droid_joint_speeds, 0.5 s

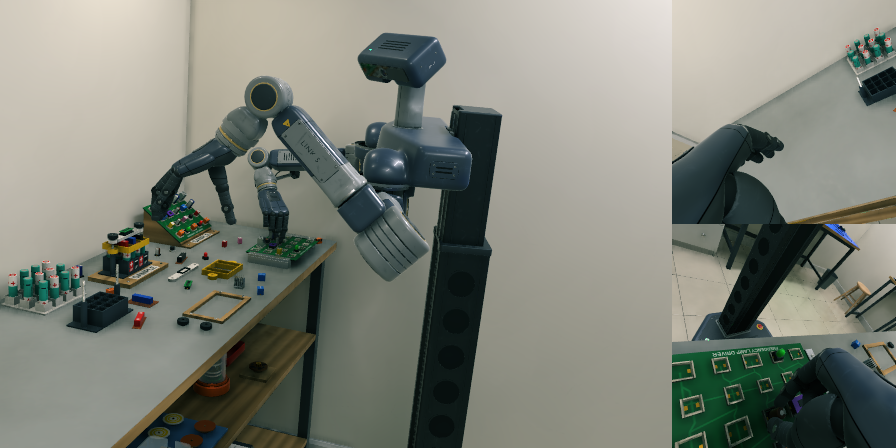R joints 78 85 -96 70 117 -107 -125, 345 -436 48, -4 0 -100, -50 87 2, 3, tips 15 35 124, 18 60 126, 6 45 63, -10 43 56, -22 42 51. L joints 90 96 -46 95 96 -97 9, 395 427 330, 0 0 -100, -100 0 0, 96, tips 15 12 123, 21 -106 124, 4 -106 125, -13 -107 122, -28 -104 102. Torso joints 516. Base. Camera 133 1589 650, 2 -97 -26, -100 -5 9

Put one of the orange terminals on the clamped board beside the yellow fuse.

[0.00, 0.06, -0.02, 0.01, 0.08, 0.01, 0.02, 0.84, 0.000, -0.016, 0.000, -0.004, 0.019, 0.000, 0.000, -0.003, 0.018, 0.000, -0.005, 0.016, 0.001, -0.007, 0.011, 0.00, 0.01, 0.01, -0.01, 0.01, -0.01, 0.00, 0.00, 0.000, 0.000, 0.000, 0.000, 0.000, 0.000, 0.000, 0.000, 0.000, 0.000, 0.000, 0.000, 0.000, 0.000, 0.000, -0.005, 0.000, 0.000, 0.000]
